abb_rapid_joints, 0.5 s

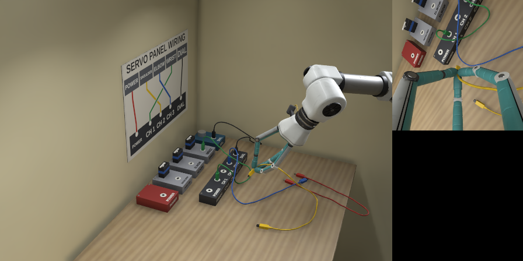R joints -7 96 36 116 -102 76 44, 593 -425 900, 54 -13 -83, -81 19 -56, 1, tips 0 -7 200, 6 4 199, -6 4 199. Torso joints 169. Base. Camera 523 706 1587, 19 -87 -46, -98 -22 1
MoveAbsJ [-7.2,96.5,36.0,115.6,-101.9,75.6,43.8], vmax, fine, tool0;
g_MoveTo 0.9;
Set_thumb [0.0,-6.8,200.1];
Set_index [5.8,3.5,198.9];
Set_middle [-5.9,3.6,198.8];
Set_torso [169.2];
Set_base [0.0,0.0,0.0];

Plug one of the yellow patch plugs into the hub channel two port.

MoveAbsJ [-29.9,121.3,38.9,65.3,-68.3,78.5,8.3], vmax, fine, tool0;
g_MoveTo 0.0;
Set_thumb [0.0,5.4,195.5];
Set_index [-4.4,-5.2,194.1];
Set_middle [5.1,-4.1,193.9];
